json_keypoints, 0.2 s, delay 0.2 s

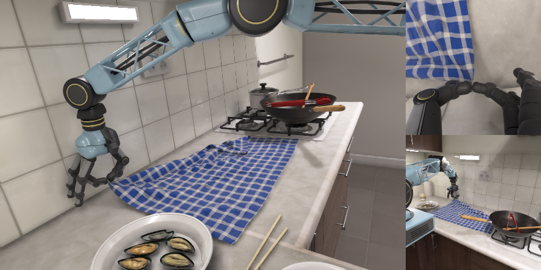R 957 338 54, 10 -2 -99, 23 97 0, 0, tips 0 -15 158, 30 95 176, 0 7 161, -30 94 176. Camera 310 746 390, 53 -79 -31, -84 -52 -12
{"arm": {"points": [944.3, 340.2, 173.7, 954.4, 327.8, 54.3, 959.1, 347.3, 54.4], "thumb": [0.0, -15.4, 157.8], "index": [30.3, 94.9, 176.0], "middle": [0.0, 7.0, 160.6], "ring": [-30.3, 94.0, 176.4]}}

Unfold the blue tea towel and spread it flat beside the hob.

{"arm": {"points": [950.1, 343.5, 151.3, 957.1, 333.7, 31.4, 961.3, 353.6, 31.8], "thumb": [0.0, -7.9, 154.5], "index": [30.3, 94.6, 176.1], "middle": [0.0, -5.4, 153.4], "ring": [-30.3, 94.1, 176.3]}}
